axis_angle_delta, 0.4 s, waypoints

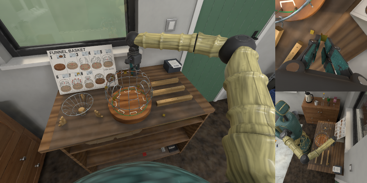R 816 -105 973, 3 -3 -100, 88 48 1, 14. Base. Head -9 44. Camera 131 -14 1458, 71 -11 -70, -16 -99 0

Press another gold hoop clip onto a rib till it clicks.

position: -1.1 -1.7 9.1; rotation: 0.00 0.02 -1.00 29.3; gripper: 0.0
base: 0.0 0.0 0.0
